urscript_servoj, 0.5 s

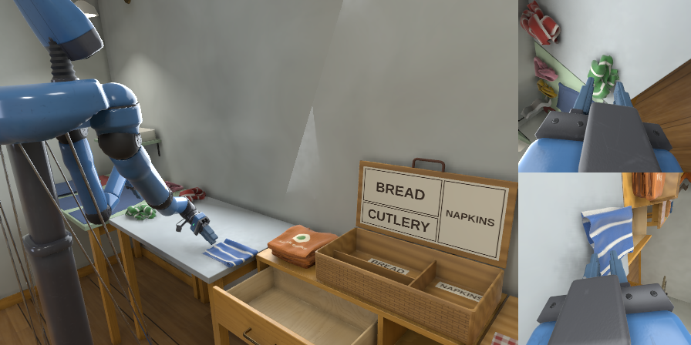R joints -44 38 33 -43 -105 43, 495 -23 843, 11 -81 -58, 0 -59 81, 22. L joints 39 5 120 2 -97 -108, 438 496 972, 38 27 -88, -85 -28 -45, 39. Torso joints 714. Base. Camera -356 -1269 1547, 66 71 -27, 72 -69 -7
servoj([-0.7620, 0.6580, 0.5729, -0.7508, -1.8266, 0.7421]) # right
rq_move(196) # right
servoj([0.6770, 0.0818, 2.0933, 0.0269, -1.6845, -1.8873]) # left
rq_move(150) # left
set_torso([0.714])
set_base([0.000, 0.000, 0.0000])

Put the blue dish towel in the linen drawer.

servoj([-0.7470, 0.5686, 0.7877, -0.7506, -1.8757, 0.6566]) # right
rq_move(188) # right
servoj([0.6760, 0.0803, 2.0971, 0.0262, -1.6860, -1.8867]) # left
set_base([0.000, 0.000, 0.0001])
